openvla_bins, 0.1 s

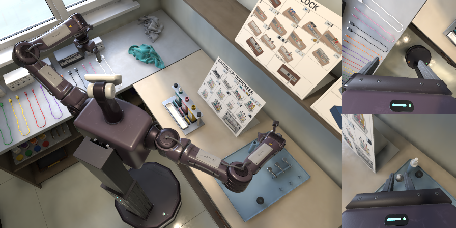R 522 122 1360, 15 -6 99, 98 12 -14, 27. L -459 -326 1411, 6 52 85, 89 35 -28, 110. Base. Camera 2190, -6 -51 -86

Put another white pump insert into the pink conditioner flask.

128 128 128 128 128 128 0 128 128 128 128 128 128 255 128 128 128
